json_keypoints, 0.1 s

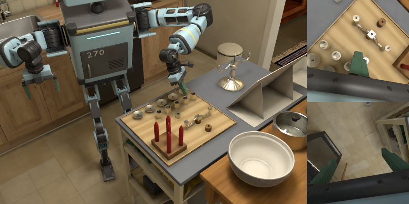R 378 -345 291, 0 0 -100, 0 100 0, 110. L 462 308 150, 30 29 -91, 71 -71 0, 0. Base. Camera 1551 -259 1077, -73 26 -63, 37 93 -4
{"right": {"points": [377.6, -345.4, 410.9, 377.7, -410.1, 290.7, 377.7, -280.1, 291.0]}, "left": {"points": [425.7, 272.8, 258.8, 468.7, 301.1, 150.0, 454.5, 315.2, 149.9]}, "base": [0.0, 0.0, 0.000]}

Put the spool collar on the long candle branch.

{"right": {"points": [378.5, -346.3, 410.3, 378.5, -411.0, 290.2, 378.5, -281.0, 290.5]}, "left": {"points": [427.2, 271.6, 258.5, 469.7, 299.8, 149.4, 455.5, 313.9, 149.4]}, "base": [0.1, -0.1, 0.000]}
